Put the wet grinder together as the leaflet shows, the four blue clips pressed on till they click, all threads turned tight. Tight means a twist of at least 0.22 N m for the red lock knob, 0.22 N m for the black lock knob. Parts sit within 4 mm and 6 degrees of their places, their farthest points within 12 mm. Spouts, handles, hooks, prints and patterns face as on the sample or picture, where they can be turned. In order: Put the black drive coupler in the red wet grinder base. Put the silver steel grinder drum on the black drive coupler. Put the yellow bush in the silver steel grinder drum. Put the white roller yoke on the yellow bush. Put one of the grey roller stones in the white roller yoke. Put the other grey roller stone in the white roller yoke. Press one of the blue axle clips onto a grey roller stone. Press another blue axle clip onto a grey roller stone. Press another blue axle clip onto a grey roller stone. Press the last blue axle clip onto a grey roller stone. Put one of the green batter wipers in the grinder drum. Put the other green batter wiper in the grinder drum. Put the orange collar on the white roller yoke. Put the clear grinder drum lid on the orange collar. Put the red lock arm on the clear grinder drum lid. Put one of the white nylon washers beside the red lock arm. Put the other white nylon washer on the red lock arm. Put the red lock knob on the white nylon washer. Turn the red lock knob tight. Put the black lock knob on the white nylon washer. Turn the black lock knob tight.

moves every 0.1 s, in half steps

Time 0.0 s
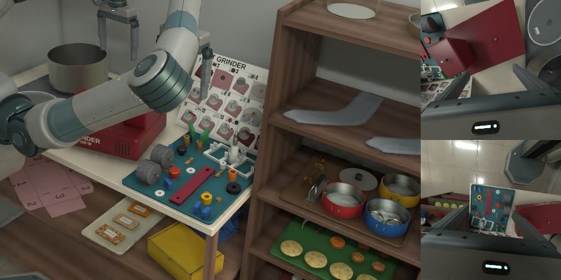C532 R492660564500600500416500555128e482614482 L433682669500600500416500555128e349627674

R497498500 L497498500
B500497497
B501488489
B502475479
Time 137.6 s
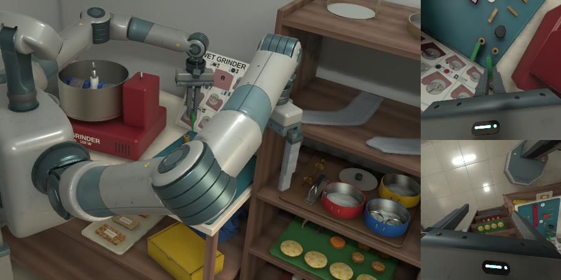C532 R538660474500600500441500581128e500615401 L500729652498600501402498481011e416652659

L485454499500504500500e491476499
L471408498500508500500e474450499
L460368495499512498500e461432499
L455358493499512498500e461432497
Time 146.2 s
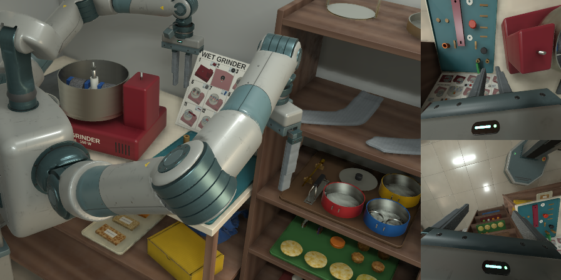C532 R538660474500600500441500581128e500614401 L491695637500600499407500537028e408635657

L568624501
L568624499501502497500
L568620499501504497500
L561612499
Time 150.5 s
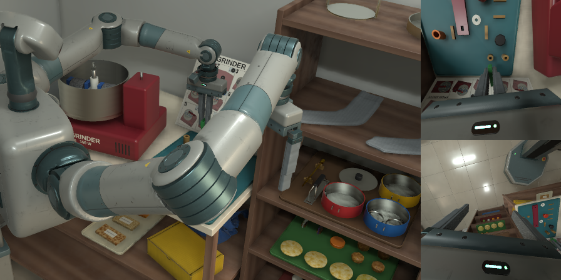C532 R538660474500600500441500581128e500614401 L511729638501600499409501541011e427654653

L471460502500498500500
L444424505e453454517
L421392510e430434523
L412384509500498500500
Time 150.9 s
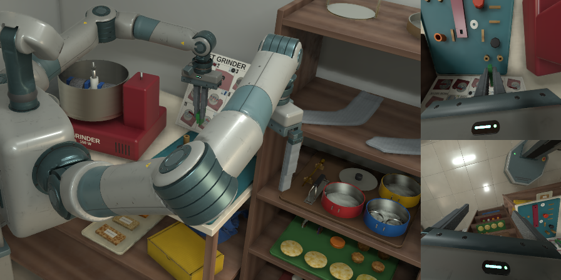C532 R538660474500600500441500581128e500614401 L507722638501600499408501540011e420648655

L411382507498496501500
L414382508
L414382508499496503500
L412382509
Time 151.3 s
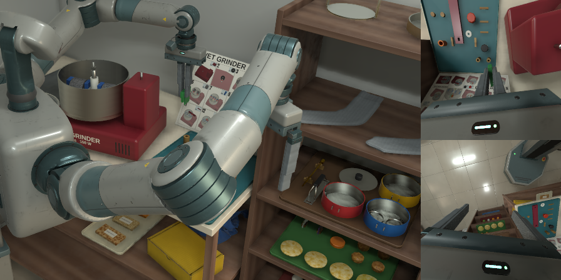C532 R538660474500600500441500581128e500614401 L491700640501600499408502538011e406638659

L412382509501498502500e430446502
L412382509501496502500
L410384509
L408386510
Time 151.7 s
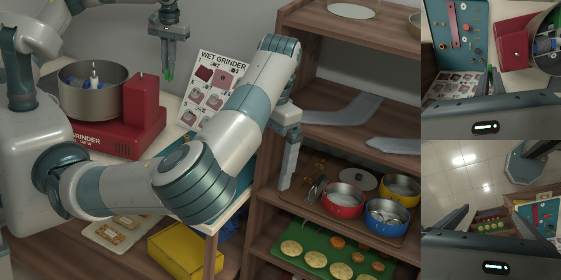C532 R538660474500600500441500581128e500615401 L476681641501600500407501537011e394629659

L401394515501496502500
L396402519e414458493
L386416525501496502500e400456489
L377434530e386458486
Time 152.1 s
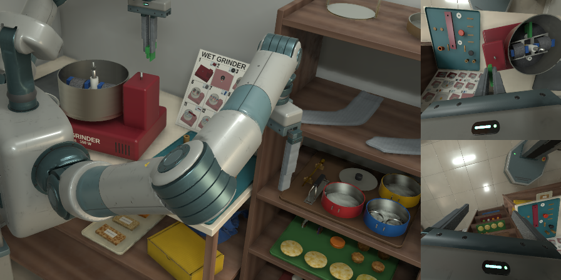C532 R538660474500600500441500581128e500615401 L460665644501600500406501535011e379623658

L369466539498496501500e380488497
L370498547e382520509
L382536556500496500500e390550519
L397566561501496502500
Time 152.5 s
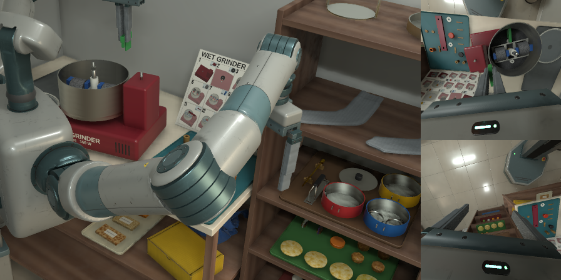C532 R538660474500600500441500581128e500614401 L439662652501600499406501533011e359624659

L414592561
L428606560501496502500
L440614558
L450618554e443574512
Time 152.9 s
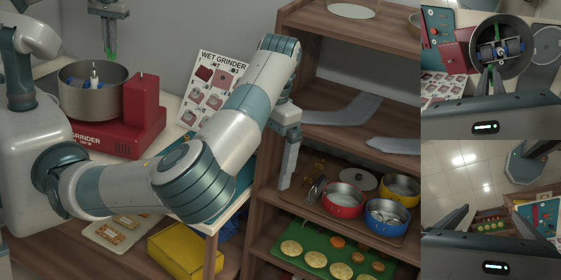C532 R538660474500600500441500581128e500614401 L426678662500600500405500531011e346638663

L456610550500498500500
L463596543
L471574532500498500500
L478552523
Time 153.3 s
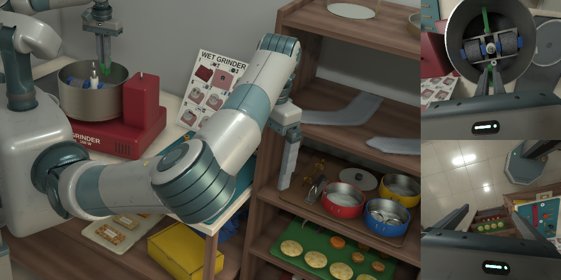C532 R538660474500600500441500581128e500614401 L420696670500600499405500530011e337648664

L488528513
hold
hold
hold
hold
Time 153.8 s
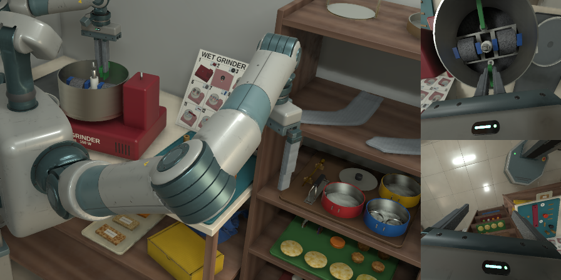C532 R538660474500600500441500581128e500614401 L419699672500600499405500530011e336650664

hold
L501498496
hold
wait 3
L495520498502494499500
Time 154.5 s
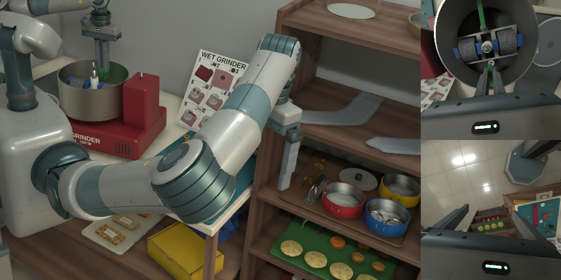C532 R538660474500600500441500581128e500614401 L419699671500600499405500530011e336650664

L493538498502490499500
L493546498500490500500
L496536499500494500500
L497528499
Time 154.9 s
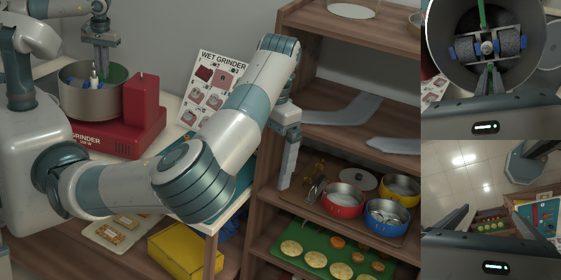C532 R538660474500600500441500581128e500614401 L418706671500600500403500525011e335653664

L499522498
hold
hold
L499506496
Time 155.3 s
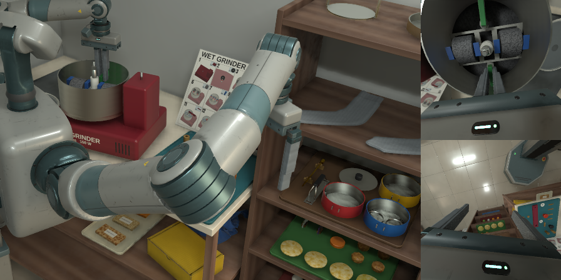C532 R538660474500600500441500581128e500614401 L418708672500600500403500525011e335654664

hold
hold
L499514498494500500500
L499522498488500502500
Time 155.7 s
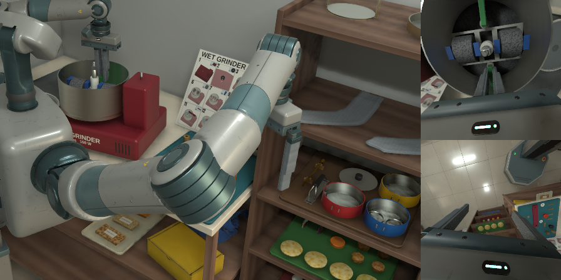C532 R538660474500600500441500581128e500614401 L418709672500600499403500525011e335654664

L499532498e510502503
L499536498e507500502
L497528499498500501500e500502500
L497524499
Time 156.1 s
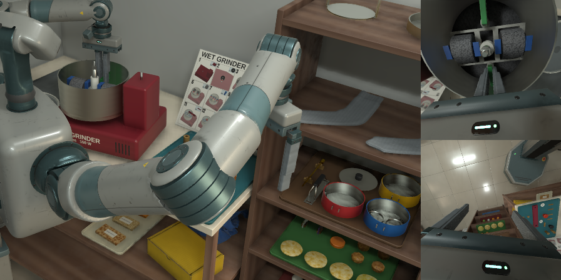C532 R537660473500600500441500581128e500614401 L419711671499600497403500525011e335654664

hold
hold
hold
hold
L497514499498504501500
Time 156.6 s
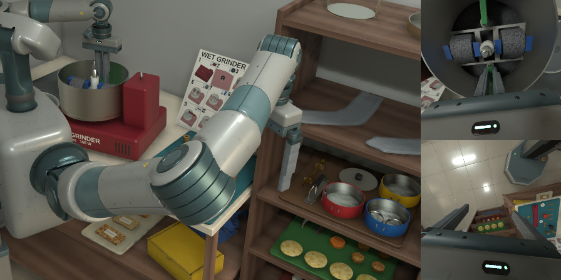C532 R538660474500600500441500581128e500614401 L419711671499600497403500525011e335654664

L499506498500506500500
L501496497504508499500
L503488497505510496500
hold
